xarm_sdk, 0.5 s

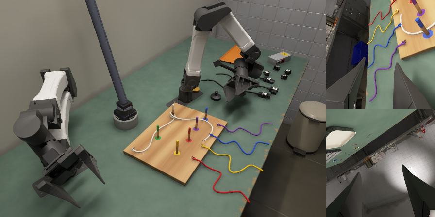R 268 -315 972, 94 8 -33, 4 94 34, 75. L 279 319 960, 54 -73 -41, -58 3 -81, 55. Camera 654 -444 1506, -56 57 -60, 71 70 0
right.set_servo_cartesian([267.9, -314.7, 972.2, 133.9, 61.9, 135.1])
right.set_gripper_position(850)
left.set_servo_cartesian([279.2, 319.1, 960.5, -117.0, -24.2, -131.9])
left.set_gripper_position(623)

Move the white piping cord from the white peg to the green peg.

left.set_servo_cartesian([281.8, 296.9, 959.3, -121.3, 1.2, -154.4])
left.set_gripper_position(520)
